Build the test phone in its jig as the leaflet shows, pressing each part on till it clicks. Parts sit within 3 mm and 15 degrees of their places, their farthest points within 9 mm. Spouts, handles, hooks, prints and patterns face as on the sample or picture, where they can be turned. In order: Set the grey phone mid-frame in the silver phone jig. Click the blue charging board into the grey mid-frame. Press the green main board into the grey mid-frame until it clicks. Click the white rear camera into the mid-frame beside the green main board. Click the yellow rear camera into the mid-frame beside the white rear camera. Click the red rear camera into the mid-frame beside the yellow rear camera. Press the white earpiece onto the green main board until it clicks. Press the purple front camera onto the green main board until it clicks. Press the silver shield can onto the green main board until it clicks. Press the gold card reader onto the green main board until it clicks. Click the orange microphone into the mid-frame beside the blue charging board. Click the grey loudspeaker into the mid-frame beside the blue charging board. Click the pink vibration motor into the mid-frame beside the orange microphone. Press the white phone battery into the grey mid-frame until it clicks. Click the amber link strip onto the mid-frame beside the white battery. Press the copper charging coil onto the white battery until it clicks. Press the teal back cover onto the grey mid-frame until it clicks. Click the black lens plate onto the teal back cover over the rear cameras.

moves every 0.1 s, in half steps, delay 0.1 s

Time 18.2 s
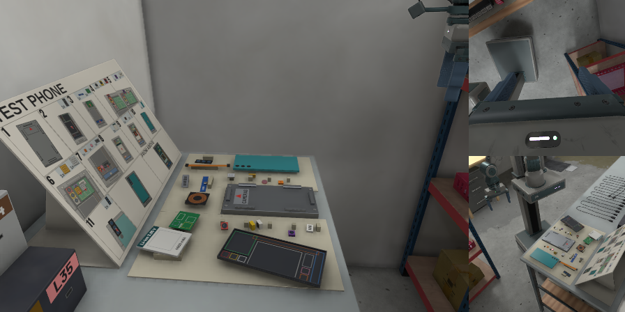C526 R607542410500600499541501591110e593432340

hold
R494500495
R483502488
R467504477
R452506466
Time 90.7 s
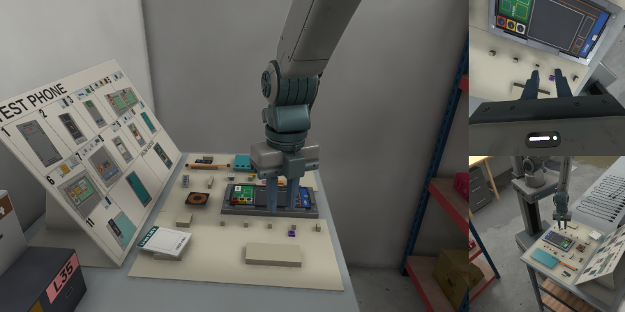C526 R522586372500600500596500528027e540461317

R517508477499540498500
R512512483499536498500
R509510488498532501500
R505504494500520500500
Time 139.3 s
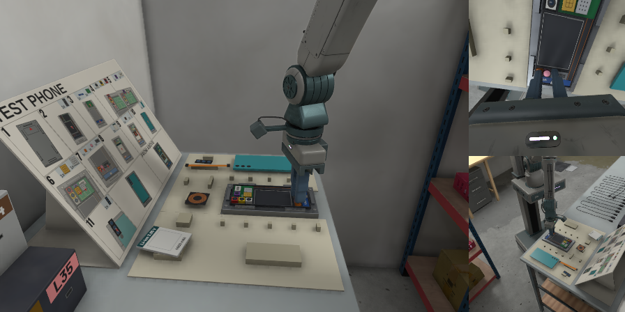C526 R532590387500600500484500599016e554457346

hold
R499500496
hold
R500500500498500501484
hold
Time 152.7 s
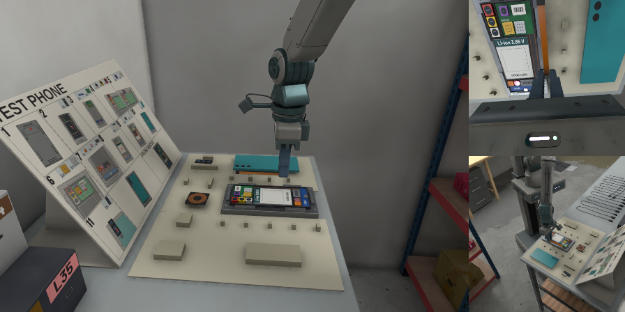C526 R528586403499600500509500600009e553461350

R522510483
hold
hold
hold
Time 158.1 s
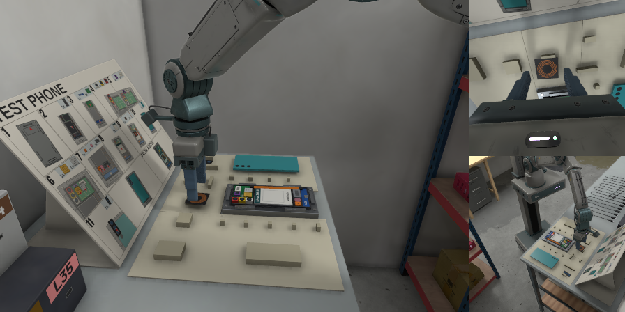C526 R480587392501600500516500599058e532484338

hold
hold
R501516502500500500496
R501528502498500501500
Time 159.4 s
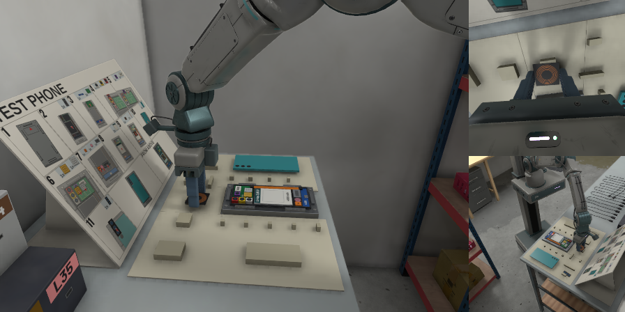C526 R480593392500600499517501599043e532486340

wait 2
R500484500
R504468499
R522462499
R543470497500498500500
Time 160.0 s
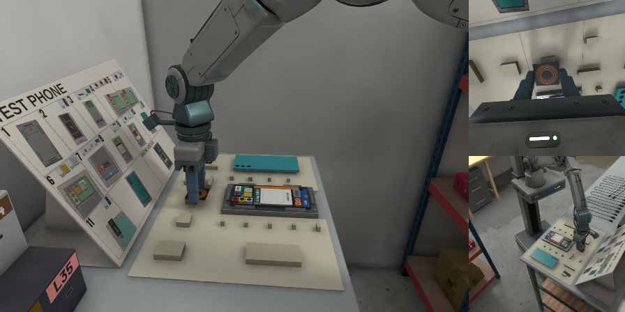C526 R480589392500600499517501599043e532484339

R569480498500496500500e523444490
R589486498500494500500
R599492498
R602496498499496498500
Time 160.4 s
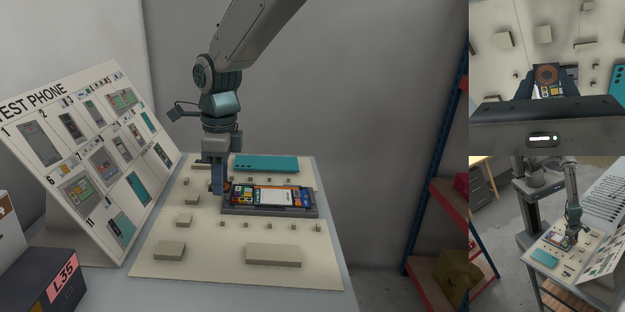C526 R495585392499600500514500599043e537473338

R599504498500496497500
R596508497502494499500
R579514498
R556514498500496500500
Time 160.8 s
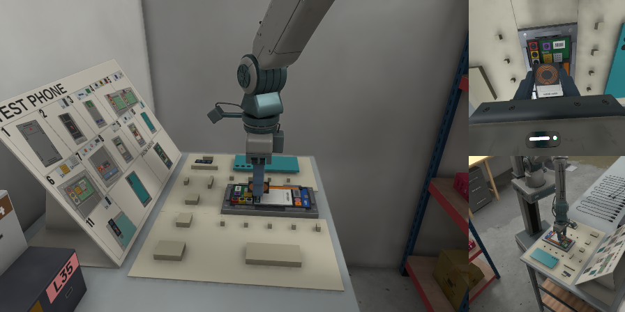C526 R514586391500600500511500599043e545463340

R527512499
hold
hold
hold
R502506499
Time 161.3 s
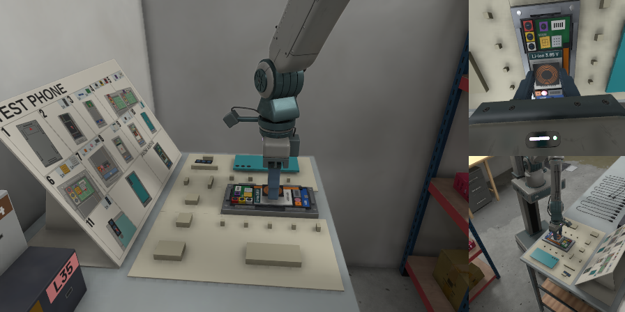C526 R519588391500600500509500600043e547461342

R503512500
R503516500497500500500
R500514500
hold
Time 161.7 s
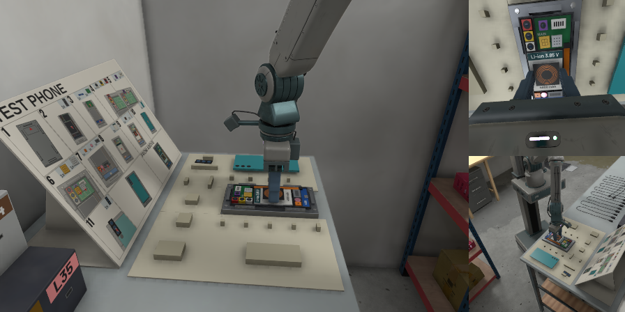C526 R520590391500600499509501600043e547463343

R500502500500500500510
R500502500500500500504
hold
hold
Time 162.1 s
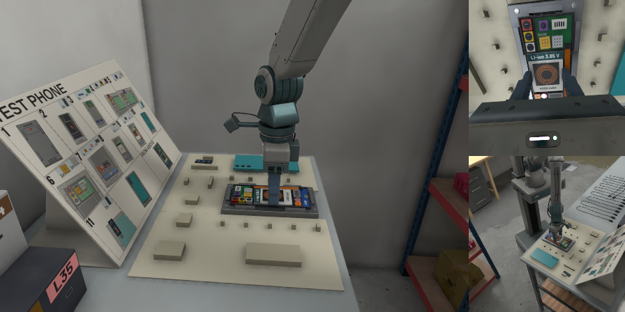C526 R520591391500600499509501600047e547463343

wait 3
R500496500
R500492500
R499492498
hold
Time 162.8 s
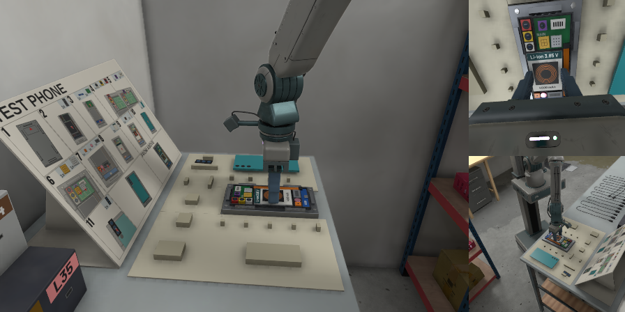C526 R520590391500600499509501600047e547463343

R499498498
R500498500500500500460
R500500500500500500460
R500500500500500500460
R500500500500500500483
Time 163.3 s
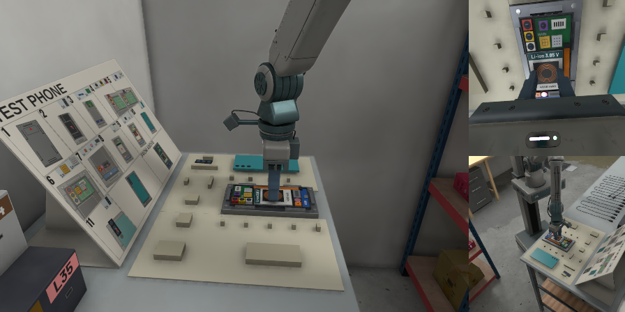C526 R520589391500600499509501600018e547462343

R500500500
R500508500
R500514500e490512497
R500518500e490514500
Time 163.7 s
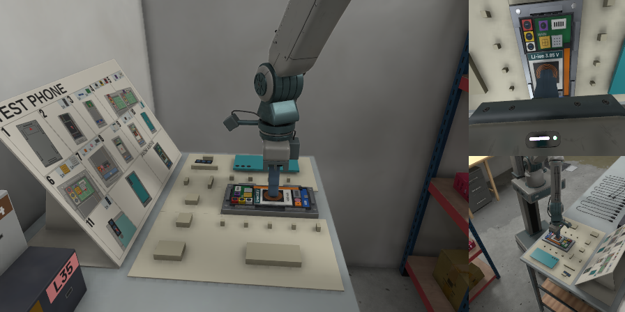C526 R519590391500600499509501600000e547463343

R500522500
R500524500
hold
hold
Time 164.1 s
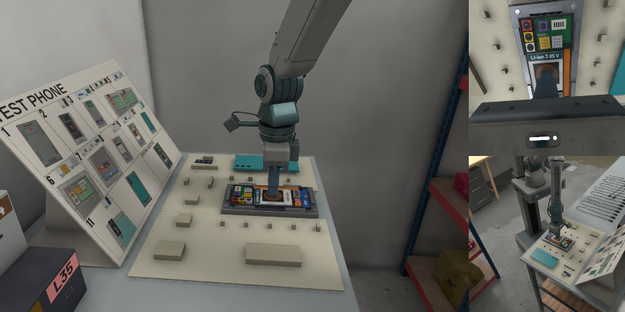C526 R519590391500600499509501600000e546464343

R500530500
R500536500
R500538500
hold
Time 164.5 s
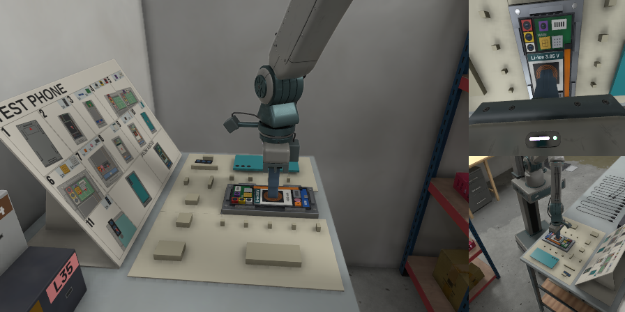C526 R519591391500600499509501600000e546464343

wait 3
R500510500
R500484503
R501472522
R502468546501500502540
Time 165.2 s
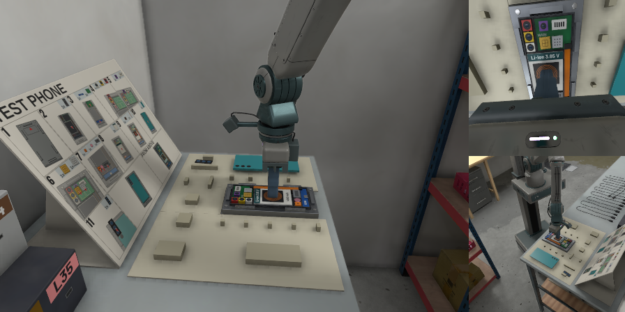C526 R519590391501600499509501600000e546463342

R505478576500500500540
R501486597500500500540
R503492606500500500540
R503498606501500502540
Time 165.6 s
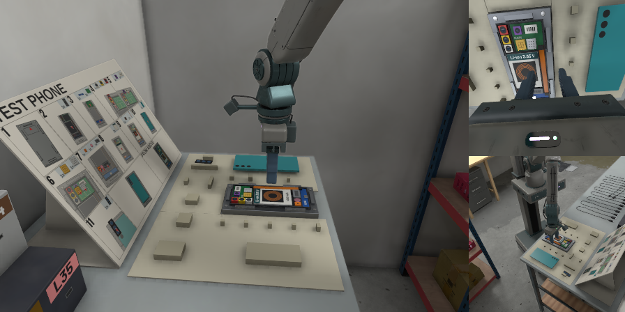C526 R519585404500600499509501600040e548465348

R503506606500500500521e501558557
R502512602e501566557
R500516583
R502518559
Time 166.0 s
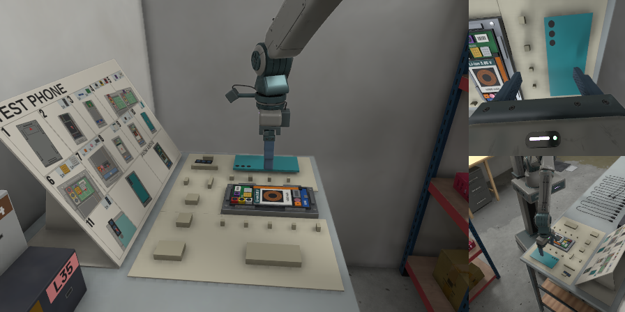C526 R520585425500600498509501600091e549476360

R502512529
hold
hold
hold
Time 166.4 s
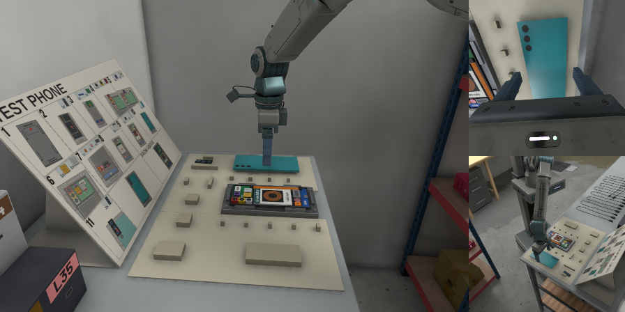C526 R520588433500600499509501600091e550482366

hold
R497514500501502502496
R497528500
R499530498
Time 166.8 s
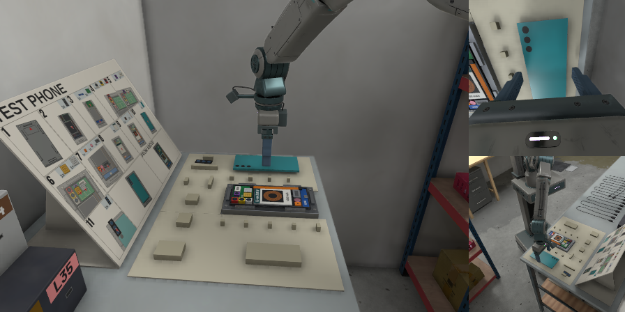C526 R520589433500600499510501599087e550483366

R500520500
hold
hold
hold
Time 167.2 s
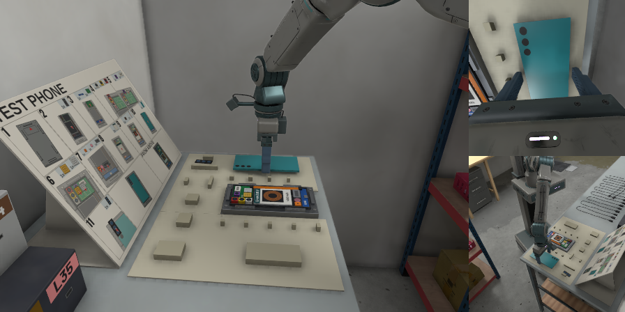C526 R520593433500600499510501599087e549485366

R500500500500500500479
hold
hold
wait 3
R500484500
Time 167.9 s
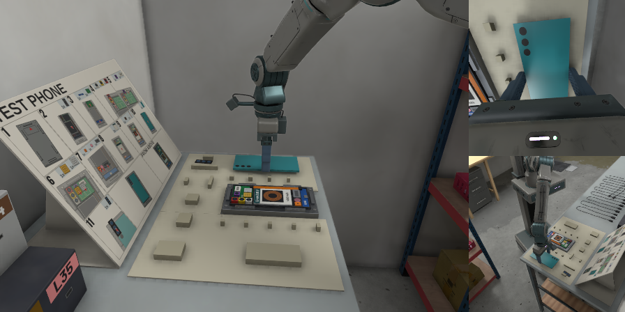C526 R520593433500600499510501599075e549485366

R500468497
R500460477
R500468450
R496476422
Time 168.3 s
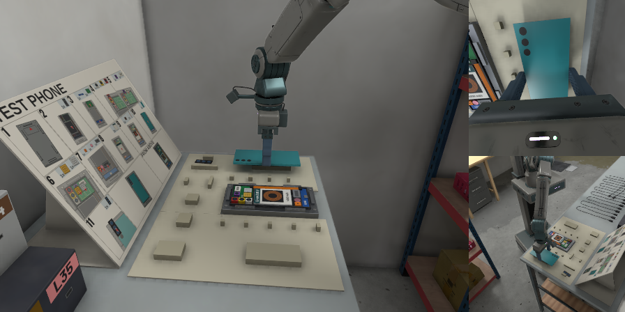C526 R520587430499600499510501599075e550481365

R496482402
R497492394
R497500394
R497508414499500498500e487472450
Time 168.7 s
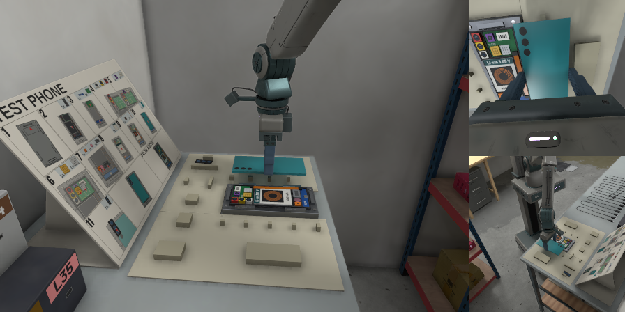C526 R519585411499600500510500599075e549469354

R498510441
R500508470
hold
hold
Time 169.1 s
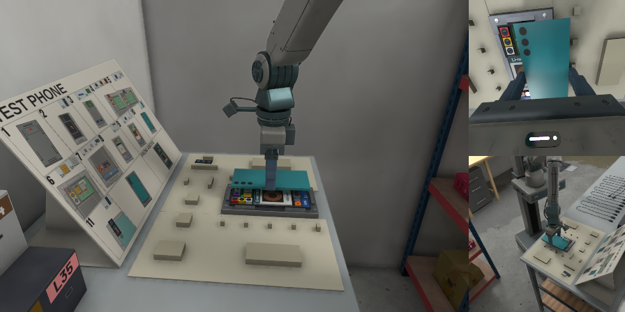C526 R519586401500600499510501599075e547465346

hold
R497502480
R494504462
R493504455
R496504465
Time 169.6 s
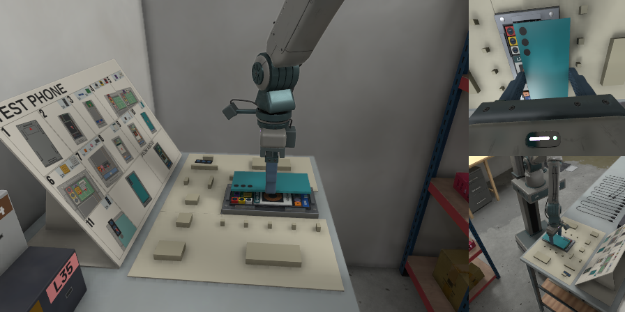C526 R518586397500600499510501599075e547463344

R498510481
R498516494
R500520500
R501520502
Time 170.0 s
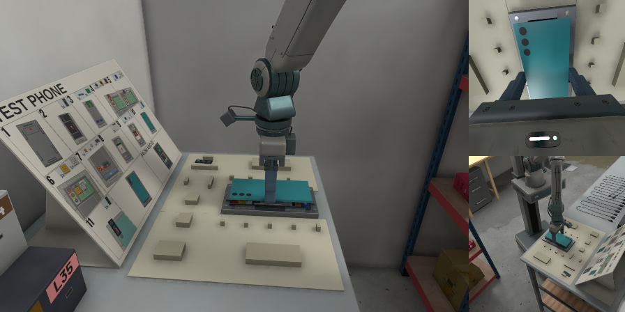C526 R518588392500600499510501599075e546463342

R500518500
R500518500
R500520500
hold
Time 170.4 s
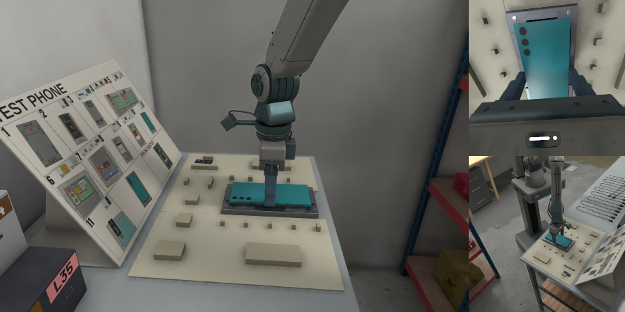C526 R518590393500600499510501599075e546464343

R500512500
R500502500500500500510
R500500500500500500508
hold
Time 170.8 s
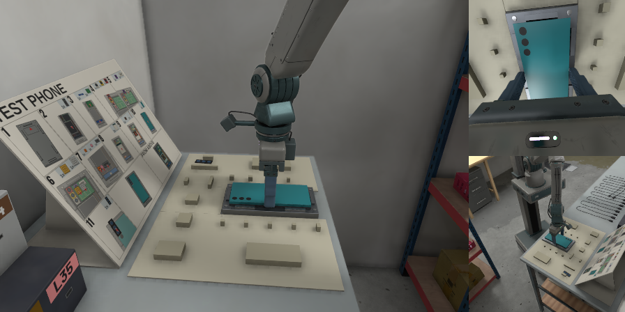C526 R518591392500600499510501599085e546465343

hold
hold
hold
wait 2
R500490500
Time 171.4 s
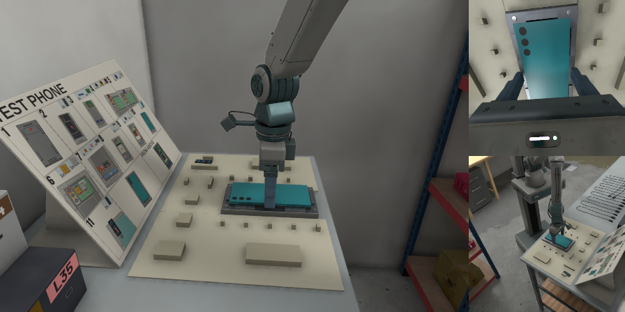C526 R518590393500600499510501599083e546464343

R498480501
R486474515501500504500
R471480535502502509460
R452484559502502516460
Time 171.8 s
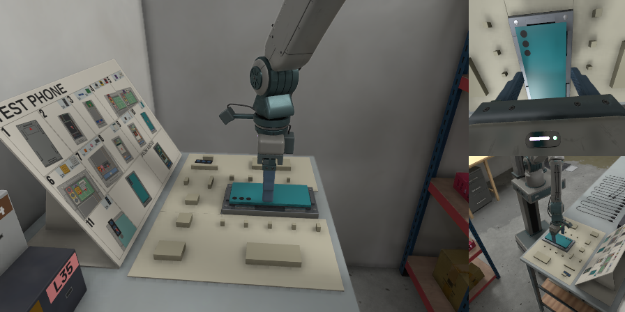C526 R516587394498600500510500599082e547463343

R440488573502504519463
R433490581503504523500e505534549
R432492582503504523500
R430494580503502523500
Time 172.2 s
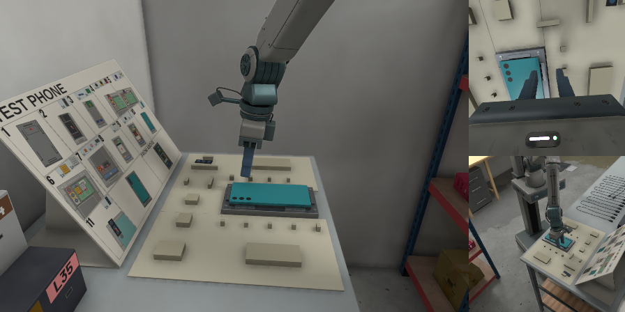C526 R504584409485599501513501599032e548467351

R430496580504504522500
R432502582505504524500
R430506580505504524500
R432510582504504525500
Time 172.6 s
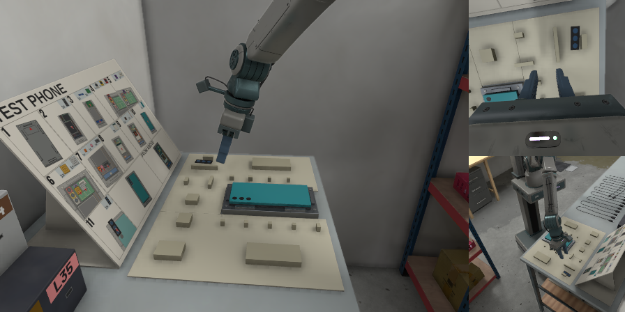C526 R490584425470595504515500599032e549477361

R434512578503504523500
R447512563505502519500
R461510545504502515500
R479504521
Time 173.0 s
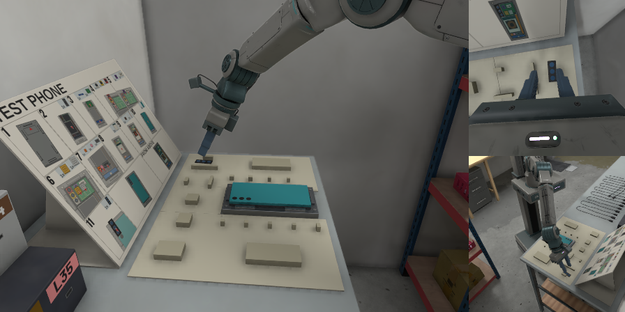C526 R478586439458590507517500599032e550493371

hold
R498500501
R500500500
hold
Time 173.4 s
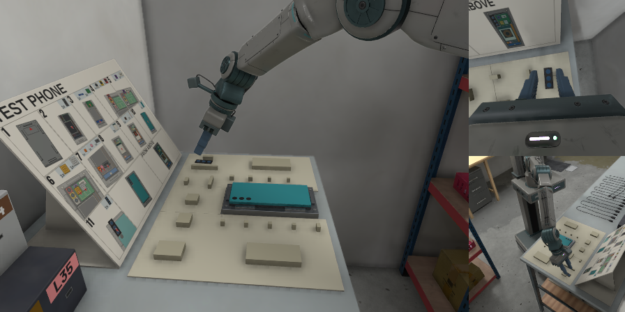C526 R476587441455589507518501598032e550497372

R498504501500500500495
R494512502
R487526502
R482538503
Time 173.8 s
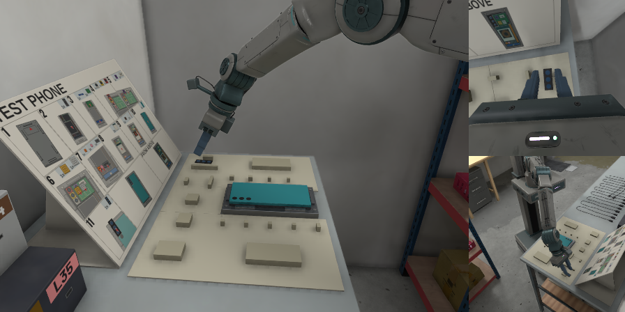C526 R476588441455589507518501598027e550498373

R482536503
R488524504
R494510502
hold
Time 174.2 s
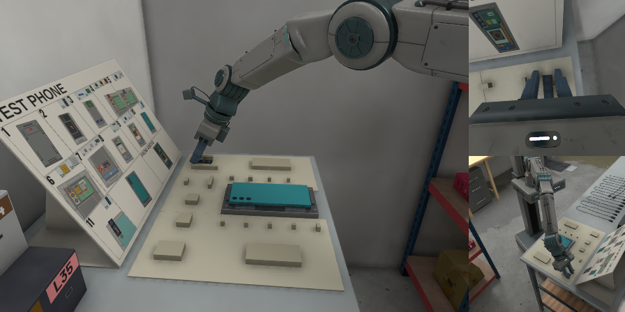C526 R473594442455589507518501598027e549507373

hold
R499500498500500500487
hold
hold
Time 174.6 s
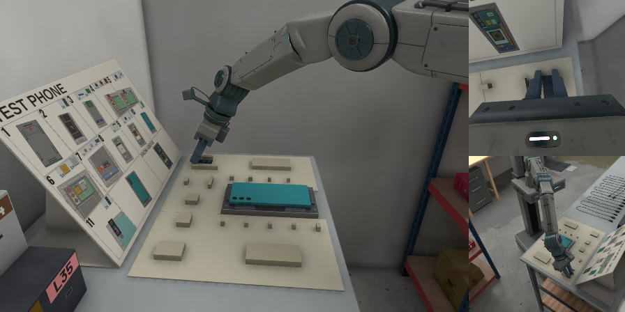C526 R473594442455589507518501598017e549508373

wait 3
R500484500
R503468498
R511454479
R522458453500498500500e499404473
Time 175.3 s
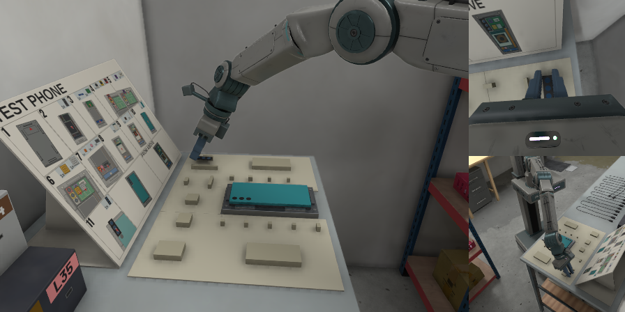C526 R473591441455589507518501598017e549505373

R533470425500496500500e505386464
R543488405500496500500
R549492392500496500500
R551492388499496498500
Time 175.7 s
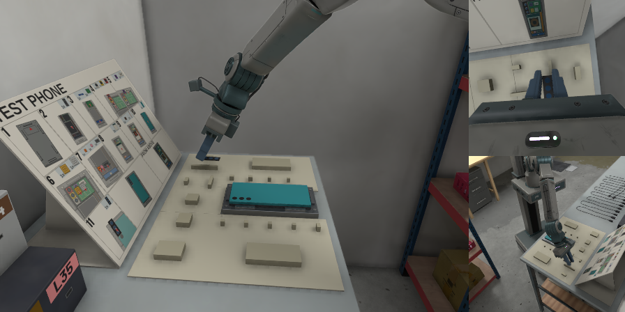C526 R480585426454589507516500599017e550484367

R549492390499494498500
R551498391
R552502393499496498500
R549506395499496498500
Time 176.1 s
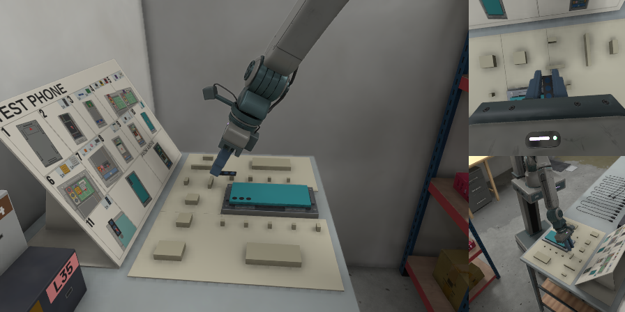C526 R490584404455589506512500599017e558467362

R539508415499496498500
R525508441497496500500
R513506470
hold
